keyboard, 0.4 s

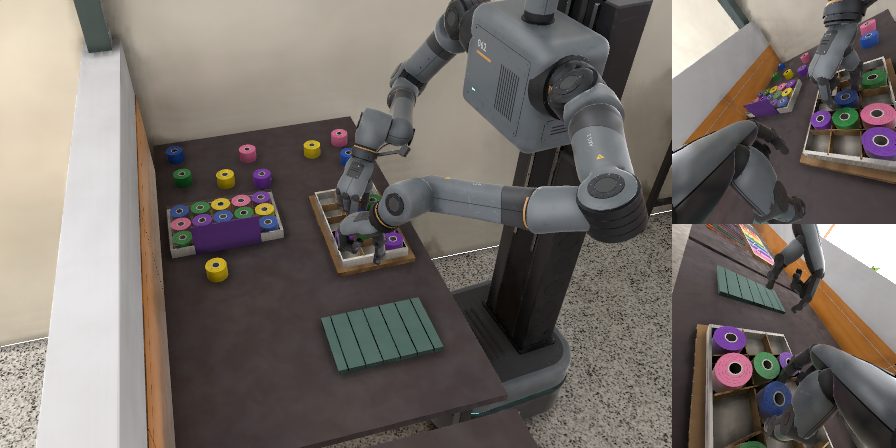R 39 948 1155, -1 100 1, -51 0 -86, 29, tips 17 13 124, 26 72 125, 6 45 64, -14 43 57. L 41 893 957, 0 100 -1, 87 0 -50, 41, tips 17 -7 123, 27 -85 125, 6 -44 75, -13 -40 67. Base. Camera 997, -1 65 76, 100 1 0

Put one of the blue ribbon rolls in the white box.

R> r8 z4 thumb 0 -3 0 index 0 5 0 L> x1
